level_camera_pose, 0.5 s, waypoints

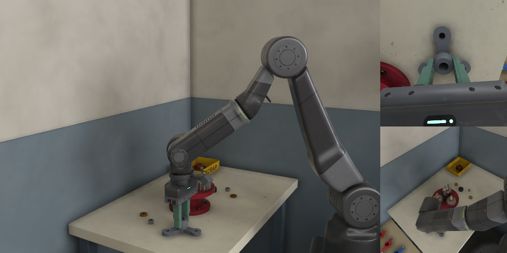R -27 515 1070, 0 100 0, -48 0 -88, 34. Base. Camera 1347, 0 21 98, 100 1 0
R493629517500600500452500412034 B500500500

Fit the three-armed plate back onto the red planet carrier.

R493606518500600500452500412024
